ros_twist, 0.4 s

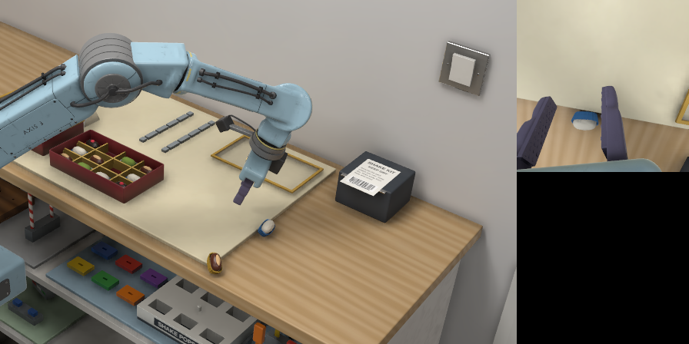R 495 -390 961, -9 33 -94, 93 37 4, 48. Camera -643 -1139 1850, 71 45 -54, 58 -81 8

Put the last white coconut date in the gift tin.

twist: {linear: {x: 0.016, y: -0.149, z: -0.011}, angular: {x: 0.11, y: 0.10, z: -0.42}}
gripper: {position: 0.048}
